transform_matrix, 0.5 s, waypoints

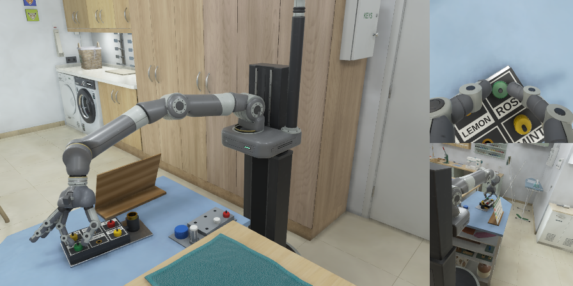R 900 8 78, 28 30 -91, 74 -68 1, 21, tips 0 -26 176, 30 123 158, 0 18 178, -30 124 158. Base. Camera 1181 979 737, -64 -69 -34, -73 68 -1
matrix: 0.616 0.737 0.280 0.900 0.674 -0.676 0.297 0.008 0.408 0.006 -0.913 0.078; gripper: 0.021; thumb: 0.000 -0.026 0.176; index: 0.030 0.123 0.158; middle: 0.000 0.018 0.178; ring: -0.030 0.124 0.158
base: 0.000 0.000 0.000

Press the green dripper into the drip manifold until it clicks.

matrix: 0.615 0.737 0.280 0.900 0.675 -0.676 0.297 0.008 0.408 0.006 -0.913 0.070; gripper: 0.013; thumb: 0.000 -0.027 0.176; index: 0.030 0.124 0.157; middle: 0.000 0.009 0.178; ring: -0.030 0.124 0.157
